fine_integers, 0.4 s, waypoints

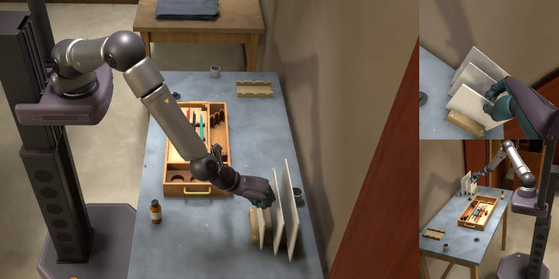R 629 -350 121, 28 0 -96, 96 -1 28, 1, tips 15 39 124, 23 55 125, 6 55 125, -10 41 57, -21 41 53. Base. Camera 446 -1165 1108, 3 74 -67, 100 -2 2
62931,-35009,12141,20818,20633,2975,87,1476,3920,12382,2348,5491,12510,633,5522,12454,-961,4075,5732,-2132,4054,5283,0,0,0

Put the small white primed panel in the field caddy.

61951,-33990,16141,20714,20723,2992,0,1603,5114,11962,2232,4996,12349,560,5011,12294,-969,4112,5663,-2136,4163,5160,-22,66,-1
